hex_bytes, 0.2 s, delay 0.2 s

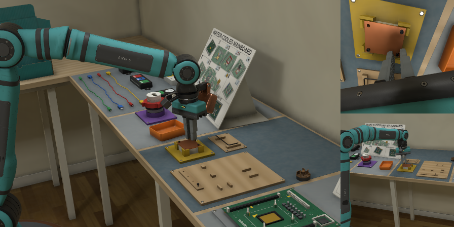R 8 727 1700, 0 100 -1, -70 1 71, 12. Camera 763, -3 35 93, 100 8 0

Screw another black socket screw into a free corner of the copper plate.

8078028008057FC2DCE2E
